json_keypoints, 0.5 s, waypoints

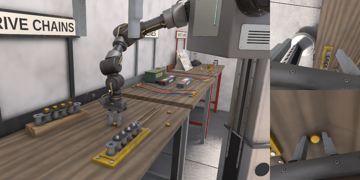R 452 -217 16, 0 0 -100, 83 -56 0, 35. L 481 380 448, -1 0 -100, 77 -64 0, 110. Base. Camera 470 760 440, -11 -96 -25, -99 11 3
{"right": {"points": [452.0, -217.5, 135.8, 429.2, -202.0, 15.9, 474.7, -232.4, 15.8]}, "left": {"points": [481.5, 380.4, 568.1, 530.7, 338.2, 448.0, 431.2, 421.8, 448.2]}, "base": [0.0, 0.0, 0.000]}

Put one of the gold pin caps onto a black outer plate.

{"right": {"points": [451.9, -217.5, 136.0, 443.6, -211.7, 16.0, 460.2, -222.9, 16.0]}, "left": {"points": [481.4, 380.3, 568.1, 530.6, 338.1, 448.0, 431.0, 421.7, 448.2]}, "base": [0.2, 0.0, 0.000]}
